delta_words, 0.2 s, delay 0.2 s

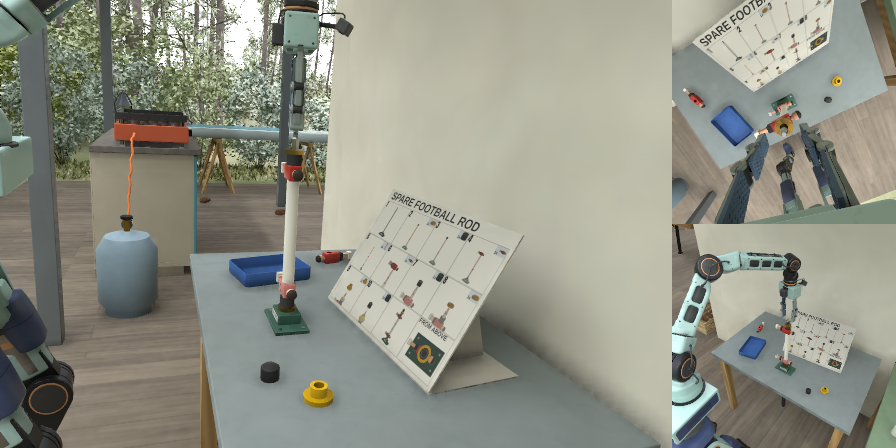R -73 34 978, 0 100 0, 12 0 -99, 56. Base. Camera 453, 2 23 97, 100 -7 0

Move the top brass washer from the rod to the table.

R left 1 down 33 B500500500
